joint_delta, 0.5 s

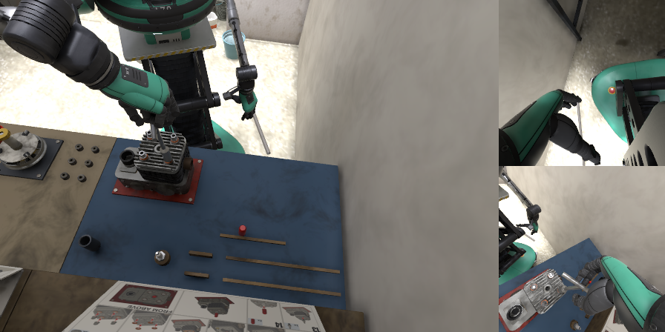R joints 110 44 -87 99 117 -78 -32, 450 -83 1105, -1 -16 -99, 4 99 -16, 21, tips 15 28 124, 24 64 125, 6 65 126, -10 42 61, -22 40 55. L joints -49 5 0 124 1 -75 34, 73 212 636, -60 -27 -76, -63 -43 65, 96, tips 15 12 123, 21 -106 124, 4 -106 125, -13 -107 122, -28 -104 102. Torso joints 269. Base. Camera 811 -29 1522, -44 20 -87, 31 95 6

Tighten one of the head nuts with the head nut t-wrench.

R508495508491507487502501t500500500i500501500m500501500r500498506l501499504 B500500500
